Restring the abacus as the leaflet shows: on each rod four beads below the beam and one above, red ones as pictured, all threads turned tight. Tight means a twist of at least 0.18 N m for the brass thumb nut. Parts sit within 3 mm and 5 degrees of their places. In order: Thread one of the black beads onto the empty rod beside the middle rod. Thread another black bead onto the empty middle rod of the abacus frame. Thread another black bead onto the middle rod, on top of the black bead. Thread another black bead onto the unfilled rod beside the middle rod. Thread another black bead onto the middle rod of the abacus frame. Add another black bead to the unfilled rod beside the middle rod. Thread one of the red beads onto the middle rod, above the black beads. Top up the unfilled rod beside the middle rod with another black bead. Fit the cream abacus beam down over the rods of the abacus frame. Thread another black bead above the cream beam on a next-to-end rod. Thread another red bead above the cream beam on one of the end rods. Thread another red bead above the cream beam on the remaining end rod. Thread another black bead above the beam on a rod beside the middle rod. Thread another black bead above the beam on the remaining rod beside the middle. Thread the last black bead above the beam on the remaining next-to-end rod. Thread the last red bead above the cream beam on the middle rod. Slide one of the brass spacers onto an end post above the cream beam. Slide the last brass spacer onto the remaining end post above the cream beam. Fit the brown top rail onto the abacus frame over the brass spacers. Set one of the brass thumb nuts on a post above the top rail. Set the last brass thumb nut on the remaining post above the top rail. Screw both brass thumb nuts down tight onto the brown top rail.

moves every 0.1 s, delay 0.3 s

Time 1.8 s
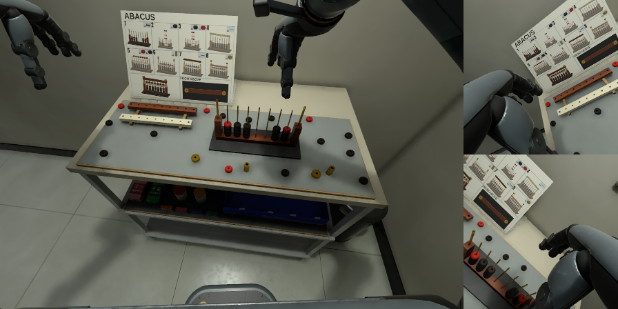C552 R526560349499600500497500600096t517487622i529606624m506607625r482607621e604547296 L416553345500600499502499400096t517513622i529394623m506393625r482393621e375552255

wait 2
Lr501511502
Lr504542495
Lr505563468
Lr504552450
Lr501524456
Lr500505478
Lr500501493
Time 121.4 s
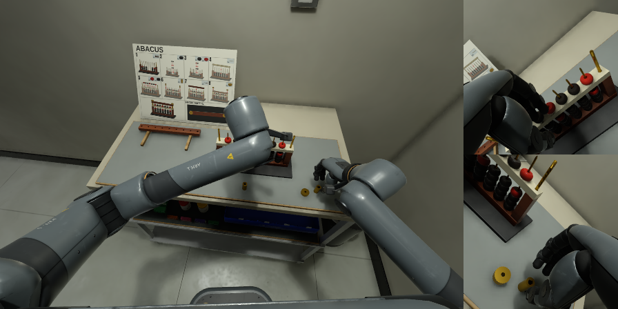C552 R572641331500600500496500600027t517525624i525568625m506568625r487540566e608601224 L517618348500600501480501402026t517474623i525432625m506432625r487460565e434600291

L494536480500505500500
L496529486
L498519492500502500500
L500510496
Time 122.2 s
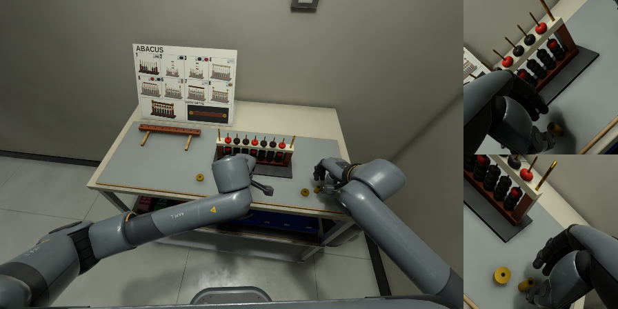C552 R572642331500600500496500600027t517525624i525568625m506568625r487540566e608601224 L512641333500600500470500405026t517474623i525432625m506431625r487460566e422609275

L500512500t500496501i499505500m500506500
L500516500t500495500i499505500m500506499
L500515500t500494500i499506500m500506500
L500512500t500494500i499506500m500506500
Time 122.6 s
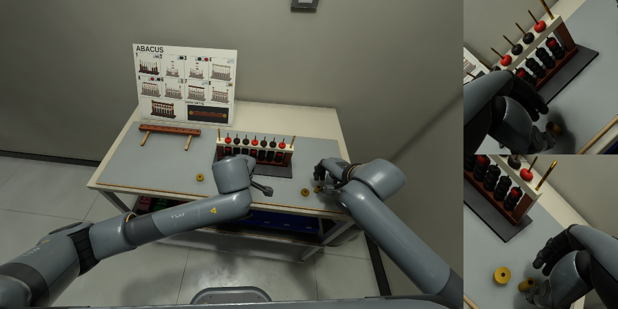C552 R572642331500600500496500600027t517525624i525568625m506568625r487540566e608601224 L513643333500600500470500405024t517474624i525433625m506433625r487460566e422609275

L500507500t500495500i499506500m500505500
L500503500t500494500i499506500m500506500
Lt500497499i500502499m500502499
Lt501492497i500504498m500503498r500500499
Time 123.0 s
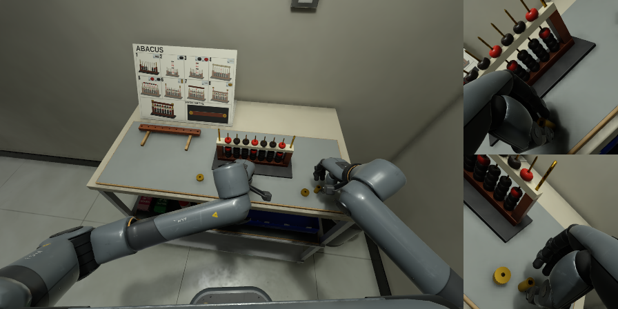C552 R572642331500600500496500600027t517525624i525568625m506568625r487540566e608601224 L513649333500600500470500405010t517467624i525440625m506441625r487460566e422610273

Lt501487495i500506497m500505496r500500497
Lt502486495m500506497
Lr500500497
Lt501488496i499507498r500500497
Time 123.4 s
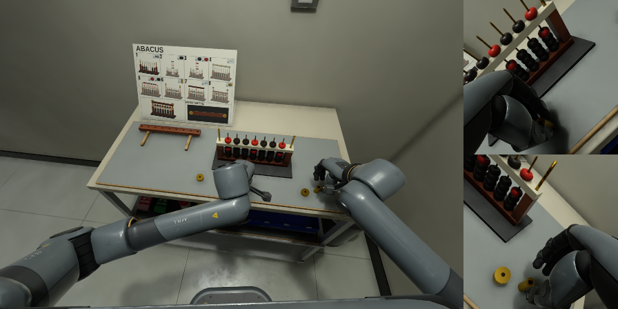C552 R572642331500600500496500600027t517525624i525568625m506568625r487540566e608601224 L513649333500600500470500405007t517466624i525442625m506442625r487460566e422610273

hold
Lr500500497
L500499500
L499491500r500499497
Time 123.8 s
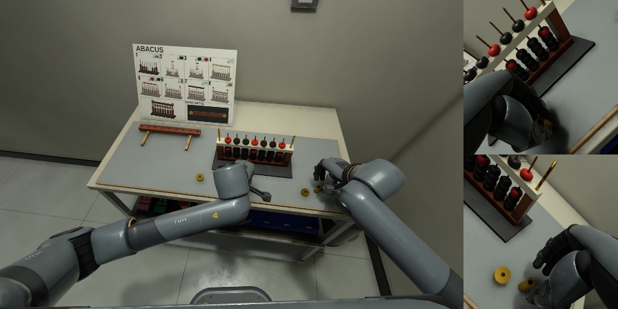C552 R572642331500600500496500600027t517525624i525568625m506568625r487540566e608601224 L513649333500600500470500405006t517464623i525441625m506442624r487460562e422610273

L499481502e499495507
L496470506500499500500e499492512
L493463511500498500500r500499499e499491513
L487461519500496500500e499489514
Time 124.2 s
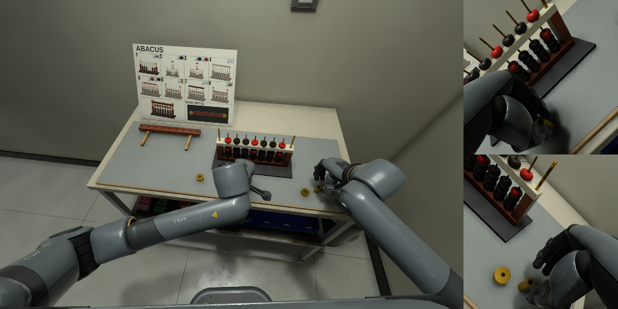C552 R572642331500600500496500600027t517525624i525568625m506568625r487540566e608601224 L512647333500600500470500405006t517464623i525441625m506442624r487459558e422610273

L482463527499495500500
L479464532500495500500
L478466533500495500500
L478466533500495500500
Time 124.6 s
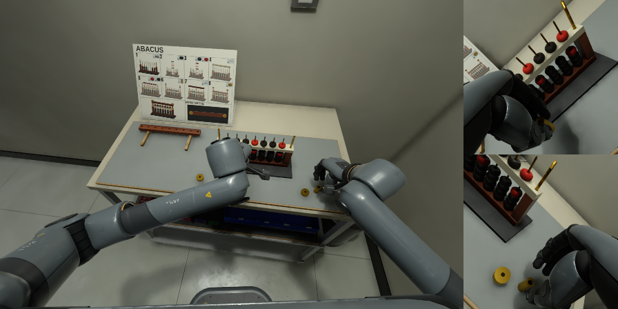C552 R572642331500600500496500600027t517525624i525568625m506568625r487540566e608601224 L508631340500600500474500403006t517464623i525441625m506442624r487458557e421607278

L479467532500495501500
L480468531500495501500
L481471528500496500500
L486481520501497500500
